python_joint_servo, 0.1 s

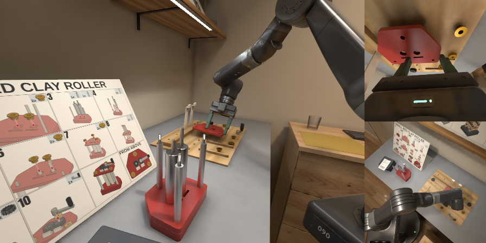R joints 74 52 65 29 76 46, 260 -520 56, 40 30 -87, -75 65 -11, 75. Torso joints 423. Base. Camera 561 150 291, -20 -94 -28, -98 19 4
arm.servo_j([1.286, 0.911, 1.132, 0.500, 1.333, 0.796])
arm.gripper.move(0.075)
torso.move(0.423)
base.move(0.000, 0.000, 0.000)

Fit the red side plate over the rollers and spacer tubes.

arm.servo_j([1.217, 0.846, 1.153, 0.467, 1.417, 0.739])
arm.gripper.move(0.065)
